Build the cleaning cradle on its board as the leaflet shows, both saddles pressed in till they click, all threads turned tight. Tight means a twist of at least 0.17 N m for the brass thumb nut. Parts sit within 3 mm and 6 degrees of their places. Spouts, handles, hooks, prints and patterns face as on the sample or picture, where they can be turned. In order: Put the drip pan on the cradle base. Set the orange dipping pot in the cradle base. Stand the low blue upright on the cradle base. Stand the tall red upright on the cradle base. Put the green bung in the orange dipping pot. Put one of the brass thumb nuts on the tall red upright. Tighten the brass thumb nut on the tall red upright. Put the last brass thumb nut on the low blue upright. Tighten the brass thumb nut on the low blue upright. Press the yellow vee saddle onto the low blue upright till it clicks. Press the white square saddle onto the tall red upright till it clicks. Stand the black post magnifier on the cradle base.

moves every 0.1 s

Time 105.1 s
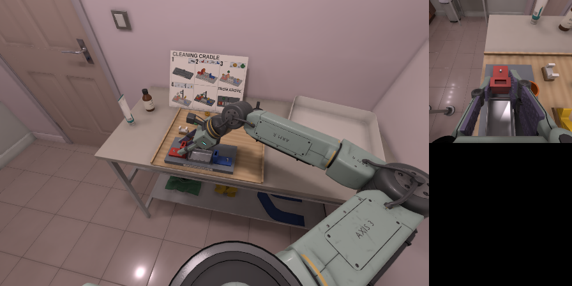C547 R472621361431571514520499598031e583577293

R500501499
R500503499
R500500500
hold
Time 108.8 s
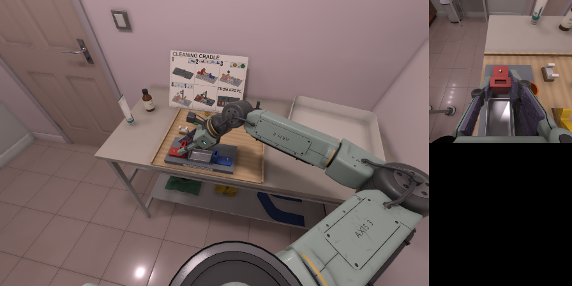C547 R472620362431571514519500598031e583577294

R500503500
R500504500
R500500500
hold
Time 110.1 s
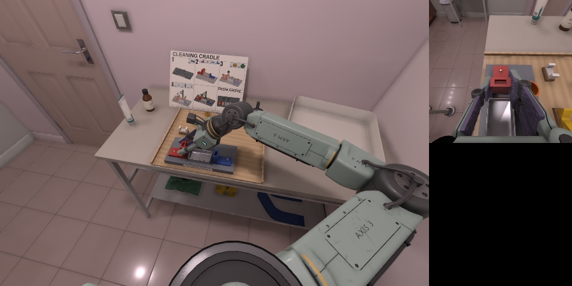C547 R472621361430570514520500598031e583577293

R500503500500500499500
R500503501
R500504501
R500505501
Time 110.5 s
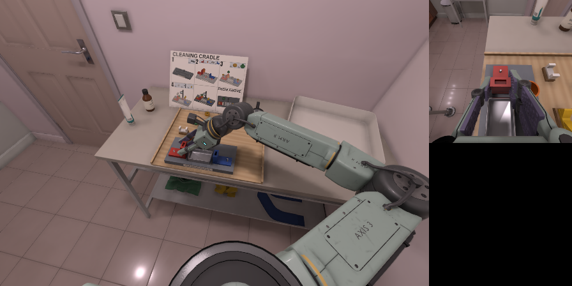C547 R472621362430570514519500598031e583578293

hold
hold
R500503501
R500502501
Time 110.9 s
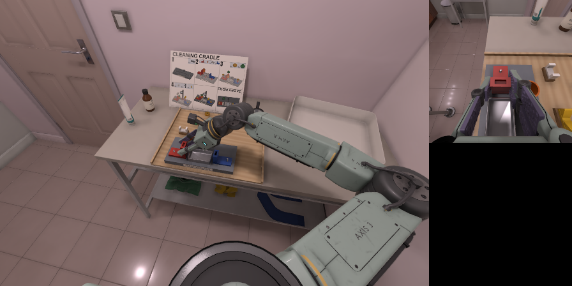C547 R472621362429570514519500598031e583579293

hold
R500503501
R500504501
R500505501
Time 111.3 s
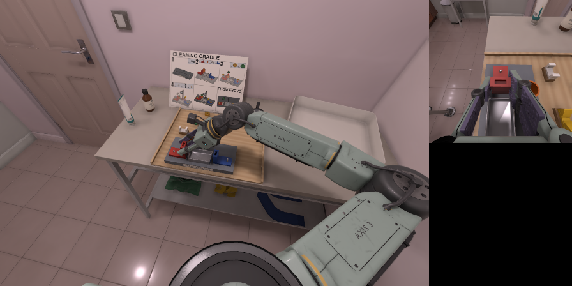C547 R472621362430570514519500598031e583578293

hold
hold
R500502501
R500500501
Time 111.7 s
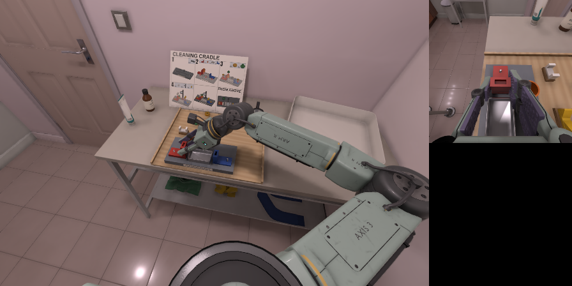C547 R472621362429569514519500598031e583578293

hold
R501501500
hold
hold
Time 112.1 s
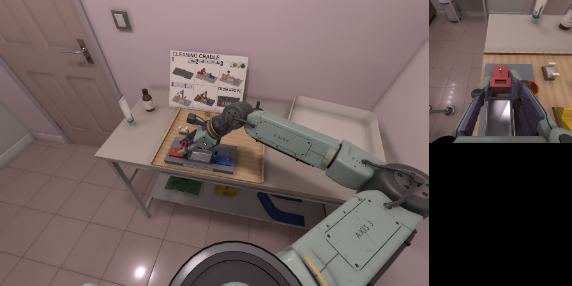C547 R472621362431571514520500598031e583577293

hold
R500500500
R500502500
R500503500
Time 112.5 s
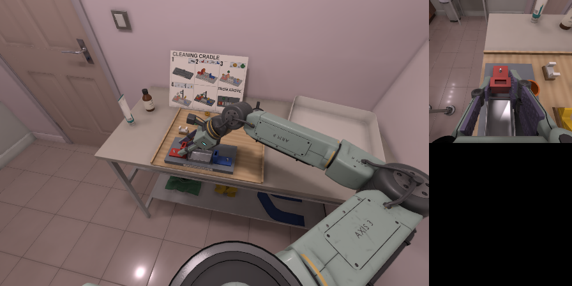C547 R472622362431571514519499598031e583577293

R500502500
hold
hold
R500501500500500500513
hold
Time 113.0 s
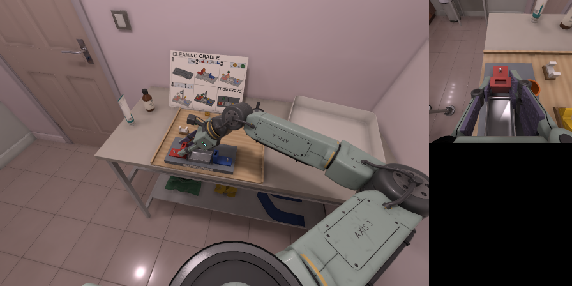C547 R472622362431571514520500598034e583578293

hold
hold
hold
hold
R502495499
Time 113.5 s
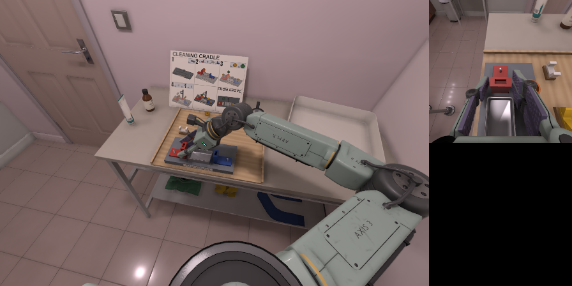C547 R472622362431571514520500598044e583578293

R505486499
R509478498
R511474498
R509472503499502499500
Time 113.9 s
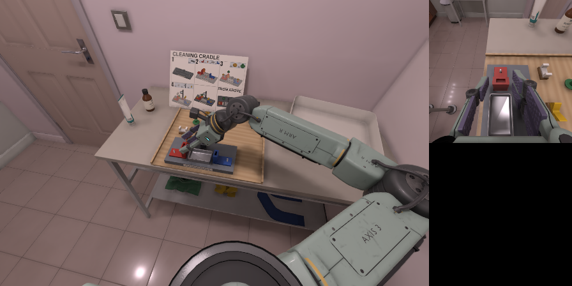C547 R476614361431571514520499598044e584574291

R507470511497506497500
R505473523496511496500
R503480536495516494500
R502487546495520493492
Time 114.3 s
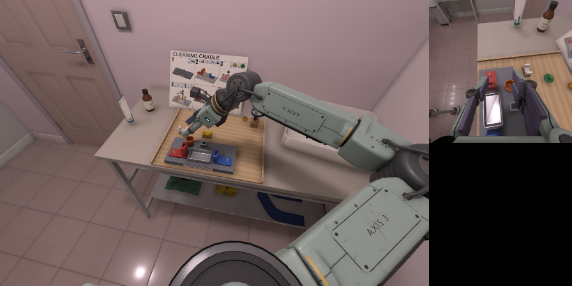C547 R478603370438576520535503594044e581561295

R502495549495521494500
R502503549496521495500
R502510550496521494500
R501517547497521494500
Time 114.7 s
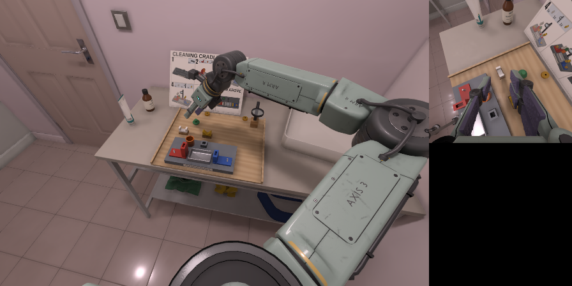C547 R479603391453583531562506579036e569549307

R501525544498522495500
R501530536499523496500
R501534526500523496500e478497518
R501530516501520496500e484505515
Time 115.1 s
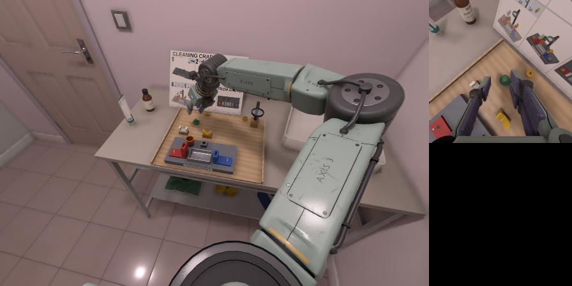C547 R479615407470586541584503555036e558546317

R501524508501516497500
R501515502501510498500
R500506500
hold
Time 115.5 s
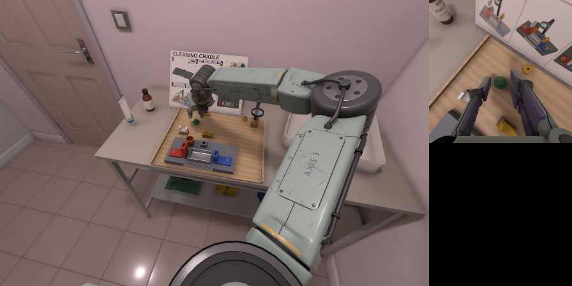C547 R479621409480587546591500541036e554546320

hold
hold
hold
R499508501
R498514502
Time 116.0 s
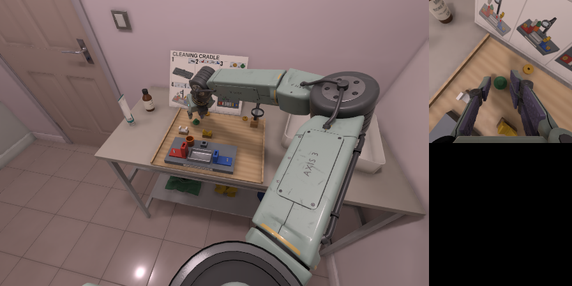C547 R479623409480587546591500541036e554547320

R498514503
R499510502500500500473
R499506501
R500504501
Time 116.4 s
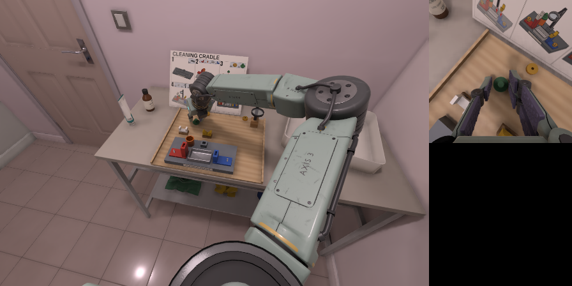C547 R478627410480587546591500541028e553549321

hold
hold
hold
hold
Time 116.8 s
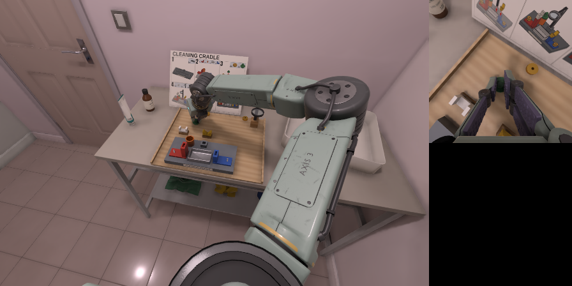C547 R478628410480587546591500541013e553550321

hold
R500500500500500500495
R500500500500500500504
hold
hold
